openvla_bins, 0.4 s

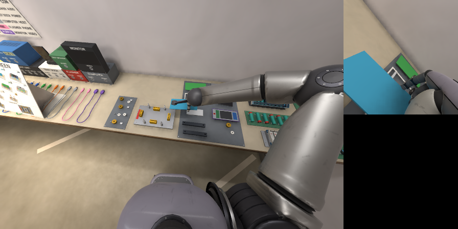R 95 -58 629, 0 51 86, 15 -85 51, 45, tips 12 0 105, 12 78 105, 5 38 53, -8 36 47. Base. Head 2 58. Camera 598, 0 -53 -85

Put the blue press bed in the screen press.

55 138 120 128 128 127 94 128 128 128 128 128 128 128 128 128 128 128 128 128 128 128 128 128
